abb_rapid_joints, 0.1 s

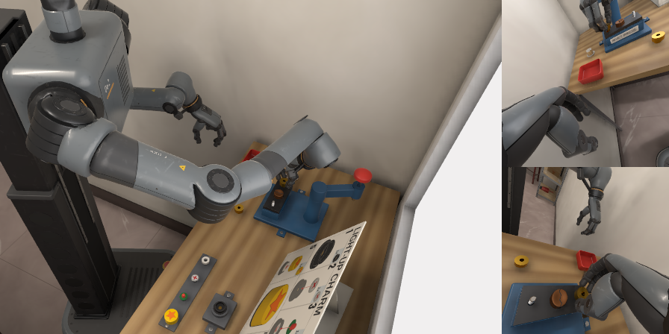R joints 66 27 -68 70 107 -70 -74, 554 32 83, 0 0 -100, -49 87 0, 21, tips 17 27 124, 25 66 124, 6 64 125, -13 42 57. L joints -42 12 -20 141 -7 -67 15, 314 237 43, -11 -1 -99, -99 -5 11, 40, tips 17 -18 123, 26 -75 124, 6 -75 125, -13 -40 67. Torso joints 727. Base. Camera 385 -759 932, 6 70 -71, 100 -2 6
T_ROB_R: MoveAbsJ [65.5,26.8,-67.5,69.6,106.5,-70.3,-74.3], vmax, fine, tool0;
T_ROB_R: g_MoveTo 21.3;
T_ROB_R: Set_thumb [16.7,27.0,123.6];
T_ROB_R: Set_index [25.2,65.7,124.5];
T_ROB_R: Set_middle [5.6,63.8,124.6];
T_ROB_R: Set_ring [-13.4,41.6,57.0];
T_ROB_L: MoveAbsJ [-42.4,12.4,-19.7,140.9,-7.4,-67.5,15.4], vmax, fine, tool0;
T_ROB_L: g_MoveTo 40.4;
T_ROB_L: Set_thumb [16.6,-18.2,123.4];
T_ROB_L: Set_index [26.1,-75.3,124.3];
T_ROB_L: Set_middle [5.6,-75.0,124.7];
T_ROB_L: Set_ring [-13.1,-40.2,66.7];
Set_torso [727.0];
Set_base [0.0,0.0,0.0];

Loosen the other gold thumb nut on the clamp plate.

T_ROB_R: MoveAbsJ [63.4,36.1,-71.6,85.3,98.2,-52.7,-46.6], vmax, fine, tool0;
T_ROB_R: g_MoveTo 25.6;
T_ROB_R: Set_thumb [17.7,24.1,123.0];
T_ROB_R: Set_index [25.7,70.3,124.5];
T_ROB_R: Set_middle [5.6,67.8,124.0];
T_ROB_R: Set_ring [-13.5,41.6,58.0];
T_ROB_L: MoveAbsJ [-42.4,12.3,-19.8,140.8,-7.5,-67.4,15.4], vmax, fine, tool0;
T_ROB_L: g_MoveTo 40.7;
T_ROB_L: Set_thumb [16.7,-18.1,123.4];
T_ROB_L: Set_index [25.9,-75.0,124.3];
T_ROB_L: Set_ring [-13.2,-40.4,65.9];
